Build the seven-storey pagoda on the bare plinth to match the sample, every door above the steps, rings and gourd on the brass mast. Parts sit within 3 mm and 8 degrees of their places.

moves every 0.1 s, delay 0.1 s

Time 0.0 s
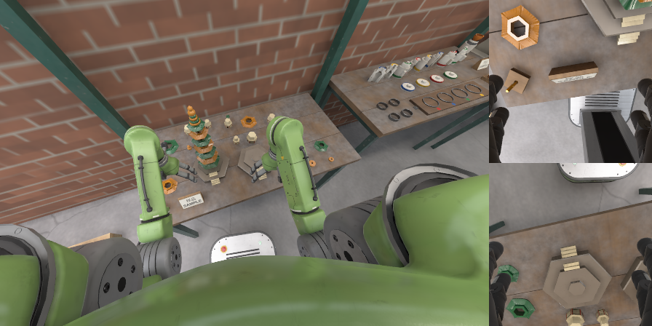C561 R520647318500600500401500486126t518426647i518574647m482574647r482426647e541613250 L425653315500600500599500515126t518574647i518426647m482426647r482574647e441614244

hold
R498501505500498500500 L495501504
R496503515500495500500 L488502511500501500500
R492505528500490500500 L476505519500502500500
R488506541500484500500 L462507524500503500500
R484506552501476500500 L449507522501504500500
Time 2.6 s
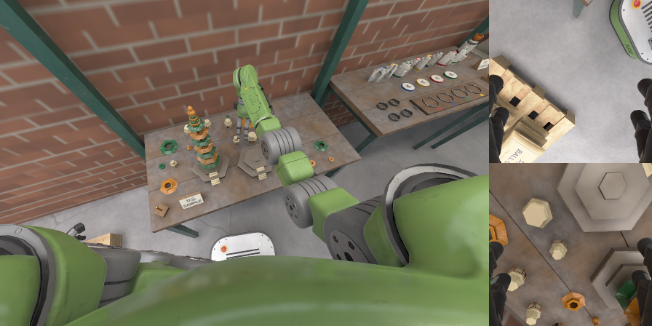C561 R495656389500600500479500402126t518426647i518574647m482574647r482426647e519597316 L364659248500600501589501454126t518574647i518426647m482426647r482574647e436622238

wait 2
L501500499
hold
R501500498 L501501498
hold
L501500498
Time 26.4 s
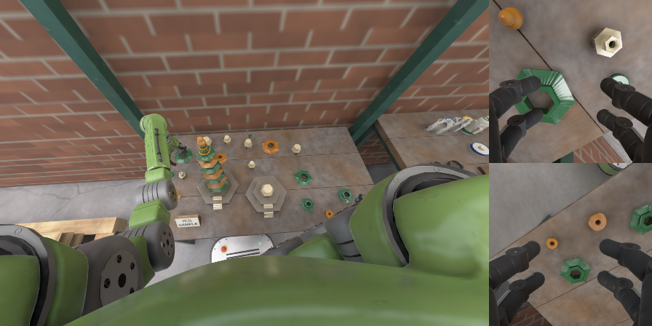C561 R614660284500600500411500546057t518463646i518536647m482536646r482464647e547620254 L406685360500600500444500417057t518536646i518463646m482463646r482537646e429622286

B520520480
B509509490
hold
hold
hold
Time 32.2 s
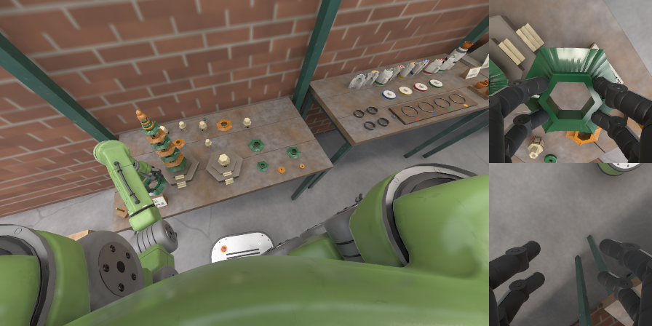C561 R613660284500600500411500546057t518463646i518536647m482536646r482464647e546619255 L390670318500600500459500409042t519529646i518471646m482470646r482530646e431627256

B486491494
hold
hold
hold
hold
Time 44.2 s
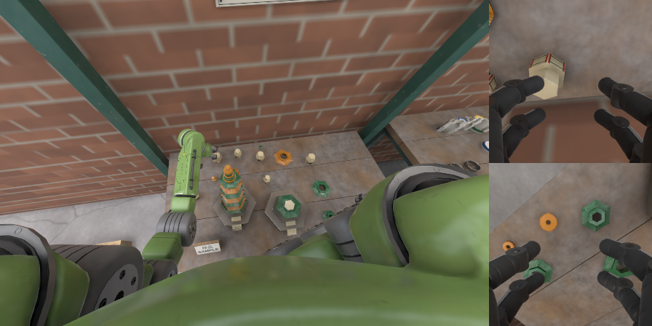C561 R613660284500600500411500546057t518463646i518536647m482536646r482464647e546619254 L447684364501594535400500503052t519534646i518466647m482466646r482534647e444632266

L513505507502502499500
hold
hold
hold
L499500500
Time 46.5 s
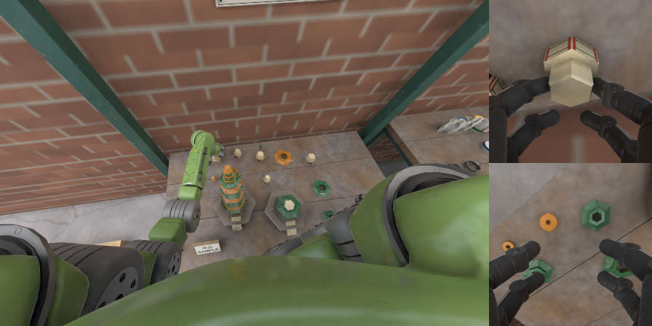C561 R613660284500600500411500546057t518463646i518536647m482536646r482464647e546619254 L454695374505593537401500513034t519525646i518475646m482486643r482515643e445631275

Lt500484495i500522493m500508498r500492498
Lt500486496i500520494m500501501r500499501
Lt500489498i500517496m500498502r500503502
Lt500491498i500513497m500494502r500506503
Lt500494499i500510498m500492503r500508503
Lt500495499i500508498m500491503r500509503
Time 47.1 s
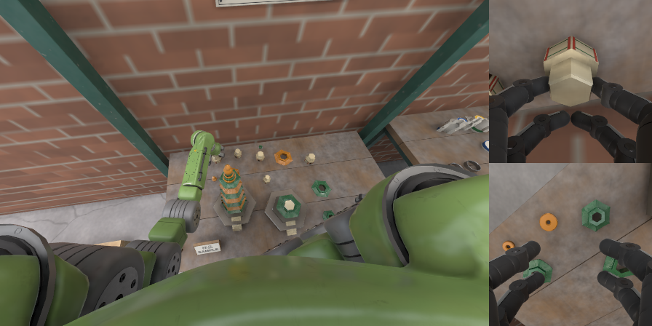C561 R613660284500600500411500546057t518463646i518536647m482536646r482464647e546619254 L454695375505593537401500513034t519525646i518475647m482491642r482510642e445631275

Lt500496499i500506499m500492502r500507502
L501500499t500497499i500505499m500494501r500506501
Li500504499m500495501r500504501
Lt500495499i500506499m500499500r500501500
Lt500492498i500511497m500505499r500495499
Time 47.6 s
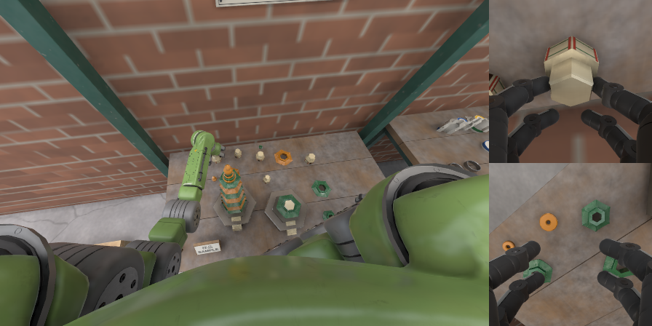C561 R613660284500600500411500546057t518463646i518536647m482536646r482464647e546619254 L454695374505593537401500513036t519526647i518474647m482480645r482520645e446631274

Lt500489497i500514496m500509497r500491497
L500496499
L500489499t500491497i500512496m500503499r500498499
L497485495t500494498i500509497m500497501r500504501
L493488487t500495499i500507498m500494502r500506502e497505488
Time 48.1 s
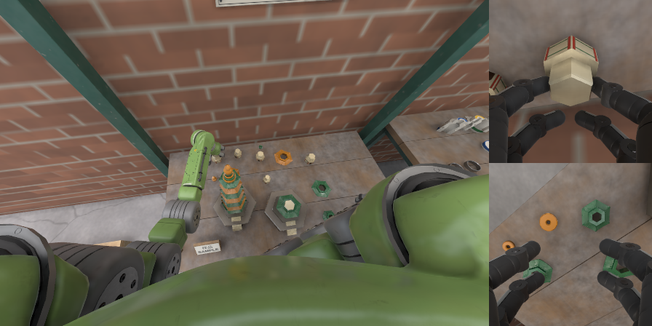C561 R613660284500600500411500546057t518463646i518536647m482536646r482464647e546619254 L454693374505593537401500513034t519525647i518475647m482488643r482513643e446631274

L490495483t500496499i500506499m500493502r500506502e496508484
L490503483m500496501e497507485
L493509488t499494498i500508498m500499500r500501500e498505489
L497513495t499493498i500510497m500503499r500498499e499503495
L499511499i500511497m500504499r500496499e500502499
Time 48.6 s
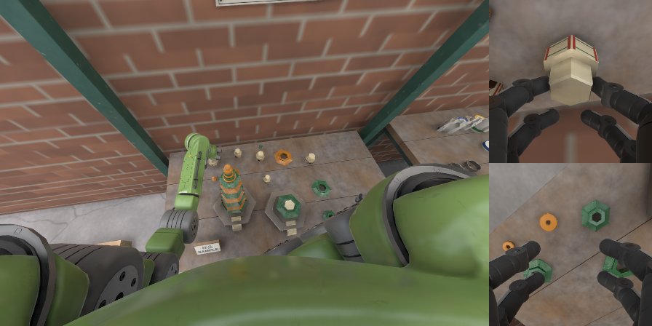C561 R613660284500600500411500546057t518463646i518536647m482536646r482464647e546619254 L450691367505593538401500513035t519525647i518474647m482481645r482519645e444634267

L500505500t500492498i500512497m500504499r500496499
L500502499t500496499i500506499m500501500r500499500
Lt501500500i500499500m500498500r500502500
Lt500501500m500496501r500504501
Lt500502500i500498500m500495501r500504501
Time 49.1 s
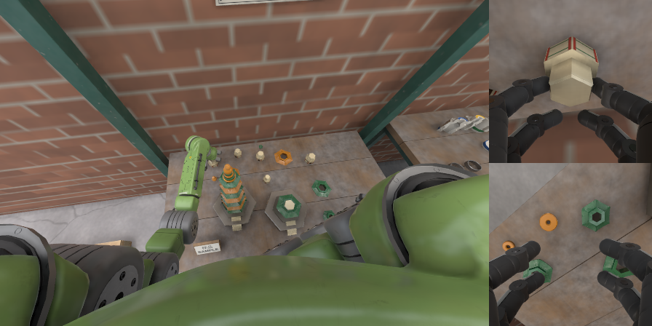C561 R613659284500600500411500546057t518463646i518536647m482536646r482464647e546618254 L450694367505593538401500513036t518526647i518474647m482484644r482516644e444634267

Lt500502500i500498500r500504501
Lt500503500i500497500m500496500r500504500
Lt500507500i500493500m500488501r500512501
Li500494500m500488501r500512501
Lm500490501
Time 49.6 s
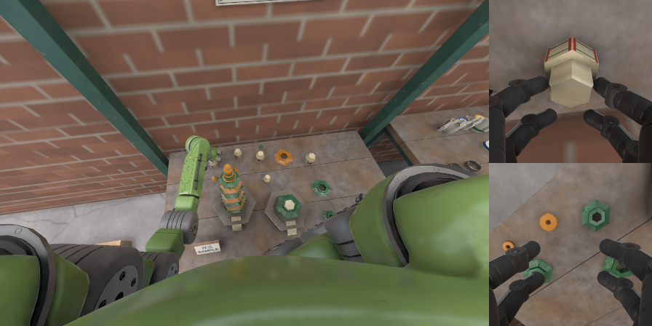C561 R613659284500600500411500546057t518463646i518536647m482536646r482464647e546619254 L450694367505593537401500513045t518530647i518470647m482476645r482524645e444634267

Lt500501500i500499500
hold
Lr500502501
hold
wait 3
L500491499
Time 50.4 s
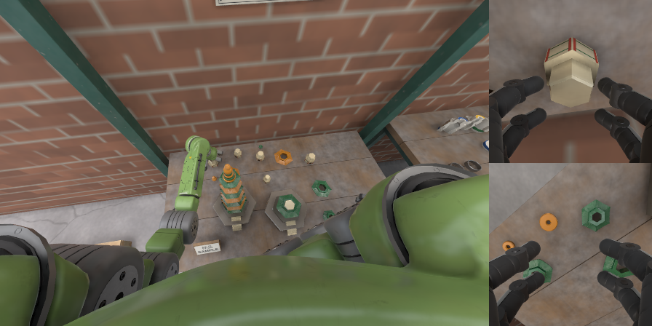C561 R613659284500600500411500546057t518463646i518536647m482536646r482464647e546619254 L450694367505593537401500513052t518534647i518466647m482467646r482534647e444634267

L500482499
L500480499496496501500
L500485498491491501500
L500492497485483500500
L499498496480475498500
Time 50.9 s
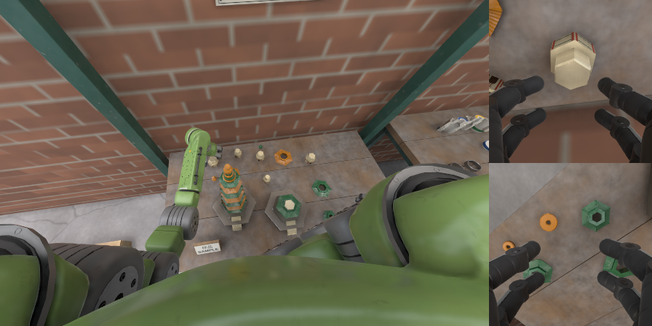C561 R613659284500600500411500546057t518463646i518536647m482536646r482464647e546619254 L450687366501595530400500504052t518534647i518466647m482467646r482534647e445631270

L498501495479471497500
L498502495481472496500
L498501496488482497500
hold
L500500499499499500500
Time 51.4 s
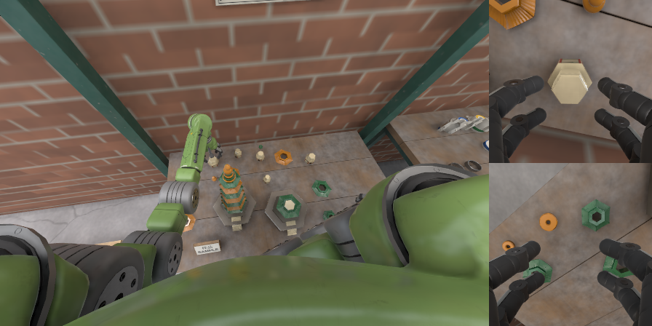C561 R613659284500600500411500546057t518463646i518536647m482536646r482464647e546618254 L449687363500600500407500462052t518534647i518466647m482467646r482534647e445621286

hold
L500500499
L499502499
L500510499500500499500
L501518499
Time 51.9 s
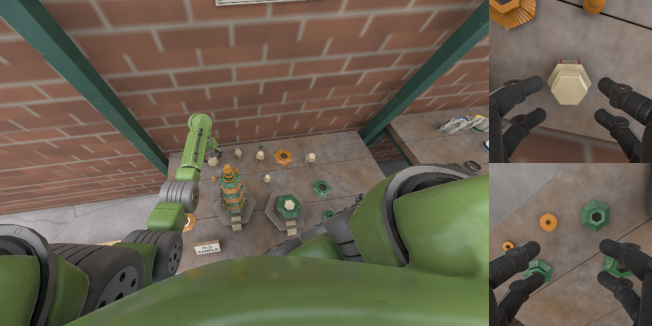C561 R613659284500600500411500546057t518463646i518536647m482536646r482464647e546619254 L449688363500600500407500462052t518534647i518466647m482467646r482534647e445620286

L500525500500501500500
L500529500t500497500i500503500m500502501r500496500
L500525499t500491500i500509500m500508501r500491500
L500518499t500498499i500503499m500502500r500497499
L500509500t500493498i500511497m500510497r500489497
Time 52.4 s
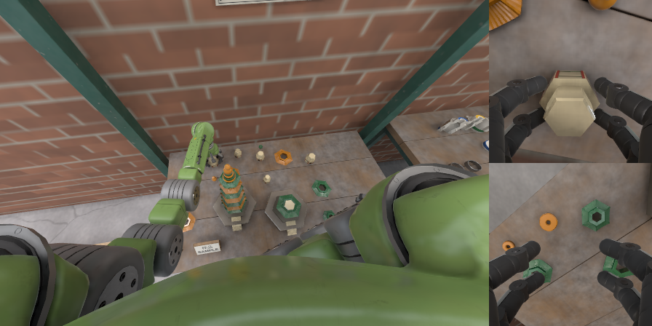C561 R613659284500600500411500546057t518463646i518536647m482536646r482464647e546619254 L450701363500600499407500463042t518529647i518471647m482470647r482529647e446622288

Lt500489496i500518494m500518494r500482494
Lt500484495i500524492m500524492r500476492
Lt500486496i500522493
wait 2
L500490499
L499481498
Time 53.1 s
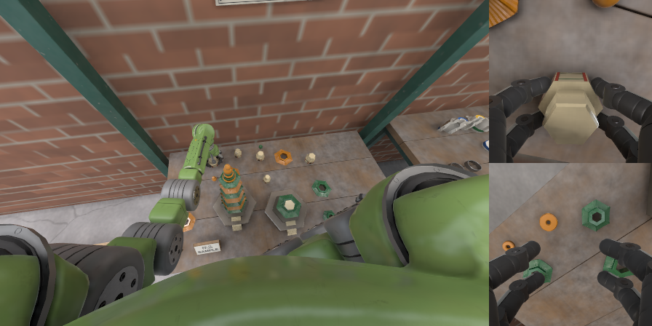C561 R613659284500600500411500546057t518463646i518536647m482536646r482464647e546618254 L450702363500600500407500463036t519526645i518474645m482473645r482527646e446622289

L495474496
L488471490
L477469481e491505480
L467469473e488507474
L459471468
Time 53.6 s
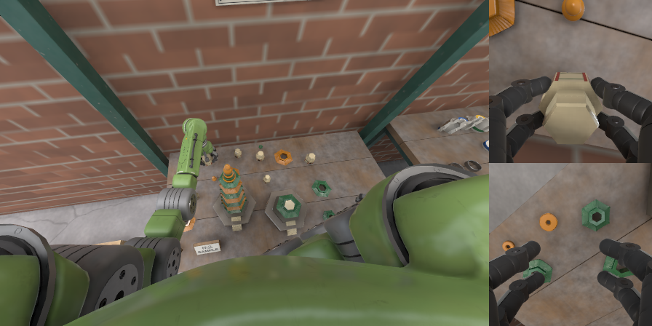C561 R613659284500600500411500546057t518463646i518536647m482536646r482464647e546619254 L442688357500600501407500463036t519526645i518474645m482473645r482527646e443623282

L455473465499501500500
L454476464
L453477464
L452479464
L451480464
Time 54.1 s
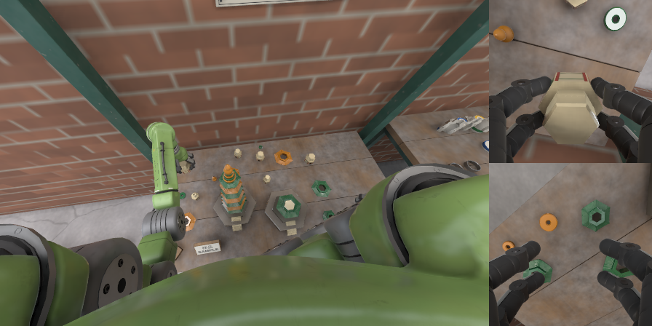C561 R613660284500600500411500546057t518463646i518536647m482536646r482464647e546619254 L419674339500600501407501464036t519526645i518474645m482473645r482527646e437626266

L451482464499501500500
L451484464
L450486463
L450487463
L454490464
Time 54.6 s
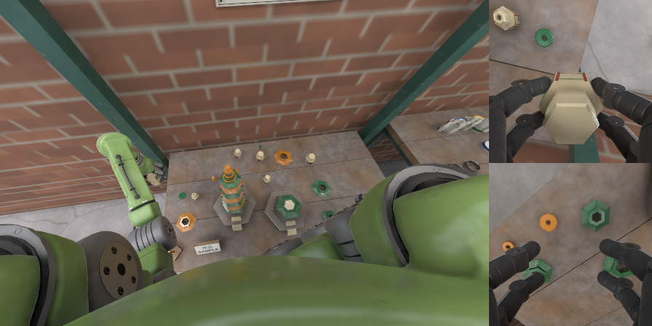C561 R613660284500600500411500546057t518463646i518536647m482536646r482464647e546619254 L392665320501600500407501464036t519526645i518474645m482473645r482527646e431623257

L459493467
L469496473e493495494
Re500500500 L479498480e496494495
L489499489
hold
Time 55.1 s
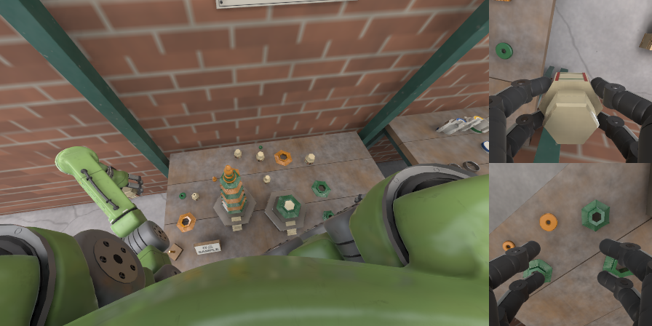C561 R613661284500600500411500546057t518463646i518536647m482536646r482464647e546620254 L376664306501600500407501464036t519526645i518474645m482473645r482527646e427622254

hold
hold
B498498499
B493494498
B485489495
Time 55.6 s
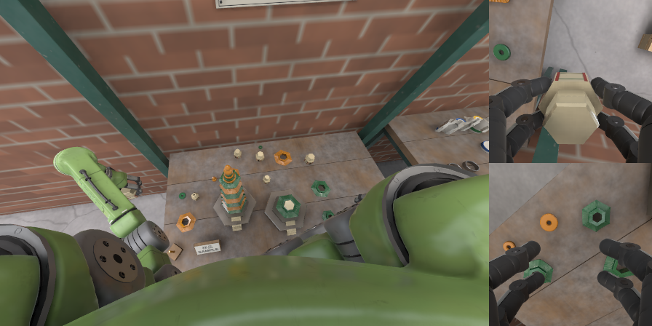C561 R613661284500600500411500546057t518463646i518536647m482536646r482464647e546620254 L375664306501600499407500464036t519526645i518474645m482473645r482527646e427622253

B476483493
B469477490
L502498497 B463471488
B457467486
B452464485
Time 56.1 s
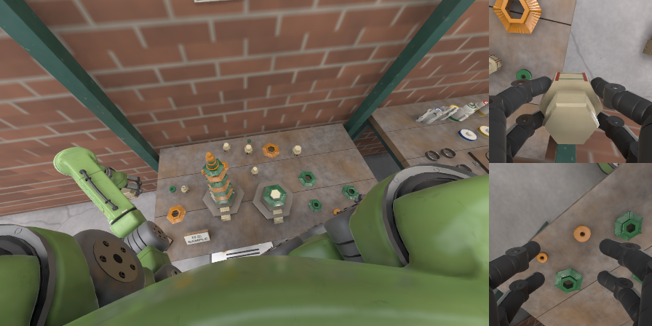C561 R613661284500600500411500546057t518463646i518536647m482536646r482464647e544620256 L375664306501600499407500464036t519526645i518474645m482473645r482527646e425622255

B448462483
B446460482
B445459482
B445459483
B446460483
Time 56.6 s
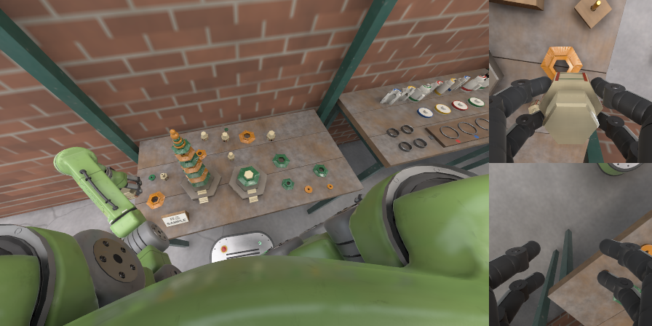C561 R613661284500600500411500546057t518463646i518536647m482536646r482464647e543620257 L375664306500600500407500464036t519526645i518474645m482473645r482527646e424622256

B448461483
B452464485
B458468487
B464472488
B470477490
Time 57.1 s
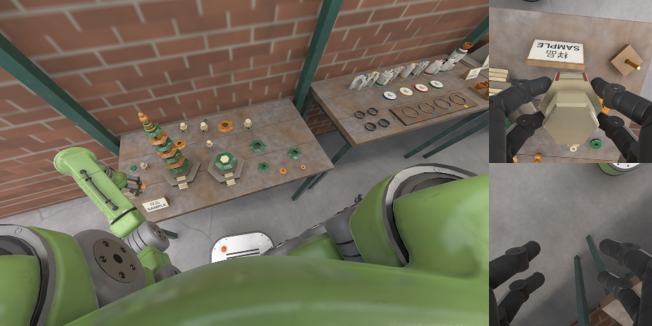C561 R613661284500600500411499546057t518463646i518536647m482536646r482464647e543620257 L375663306500600500407500464036t519526645i518474645m482473645r482527646e424622256

B477483493
B485489495
B493495497
hold
hold
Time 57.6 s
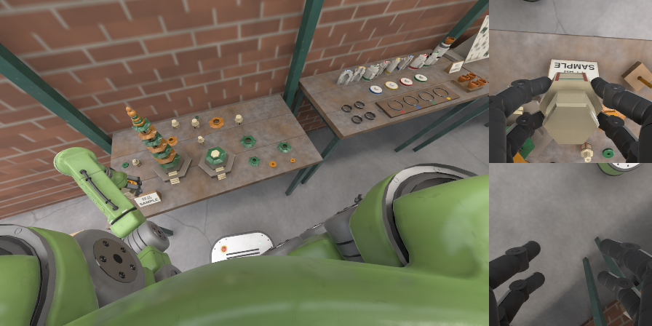C561 R613661284500600500411499546057t518463646i518536647m482536646r482464647e545620255 L375663306500600500407500464036t519526645i518474645m482473645r482527646e426622254

hold
hold
hold
L508502505500501500500
L516506513500503500500
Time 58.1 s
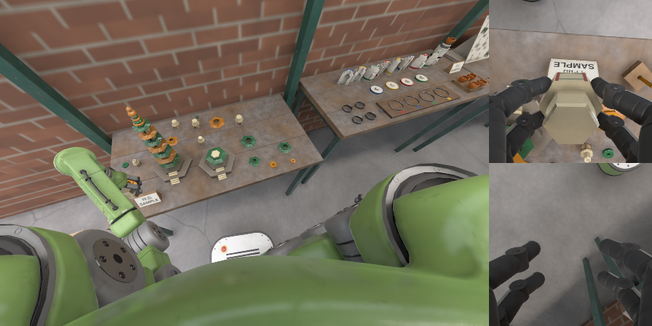C561 R613661284500600500411500546057t518463646i518536647m482536646r482464647e546620254 L375664306500600500407500464036t519526645i518474645m482473645r482527646e427622254

L527508521500507500500
L537508527500510500500
L546508531500513500500
L551507533501516500500i501521493m501521494r501476492
L553505534501519499500
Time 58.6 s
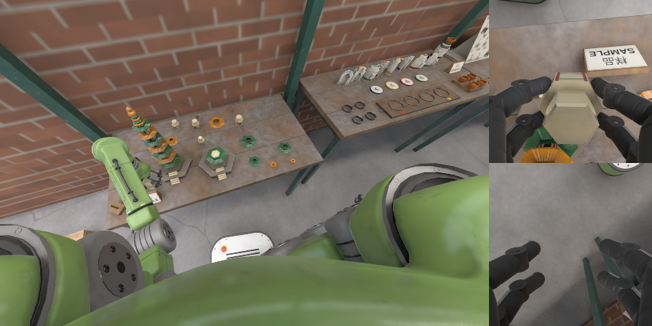C561 R613661284500600500411500546057t518463646i518536647m482536646r482464647e546620254 L394668319500600499402500481036t519526645i518474645m482473645r482527646e431623256

L554502534501521499500
L554501534500523499500
L554501534501524499500
Re500499500 L554502536501525499500e511502525
L552503537501525499500
